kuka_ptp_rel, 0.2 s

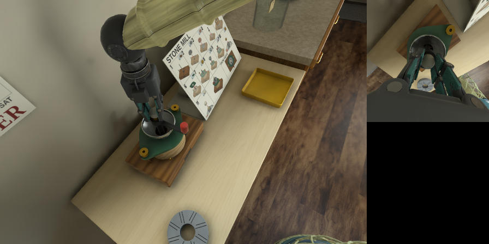R joints 138 1 26 77 -20 -66 81, 847 -24 231, 0 -1 -100, -80 -60 1, 27. Torso joints 577. Camera 525 183 675, 41 -41 -82, -80 -58 -12

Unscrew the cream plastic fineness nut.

PTP_REL {A1 -1.66, A2 3.36, A3 5.38, A4 0.24, A5 -6.86, A6 -1.52, A7 -20.42}
GRIP(21.2)
SET_torso({t1 -1.6})
